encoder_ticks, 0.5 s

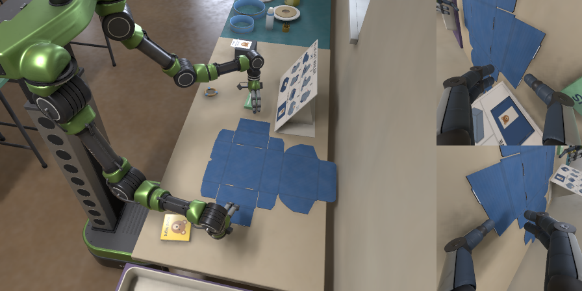R joints 17 18 86 12 -102 -86, 593 -242 63, 25 75 -62, 20 59 79, 50, tips 0 -34 145, 12 33 146, -12 33 146. L joints 27 32 64 12 -98 -103, 623 356 63, 18 -76 -62, -14 60 -78, 50, tips 0 34 145, 12 -33 147, -12 -33 147. Torso joints 582. Base. Camera 672 -911 1243, -12 64 -75, 99 17 -1
2246,2248,3021,2186,882,1068,50,0,-34,145,12,33,146,-12,33,146,2358,2406,2775,2180,936,882,50,0,34,145,12,-33,147,-12,-33,147,582,0,0,2048

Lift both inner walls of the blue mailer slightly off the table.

2221,2238,2988,2168,931,1082,50,0,-34,146,12,32,147,-12,32,147,2321,2408,2726,2159,986,885,50,0,34,146,12,-33,147,-12,-33,147,582,0,0,2048
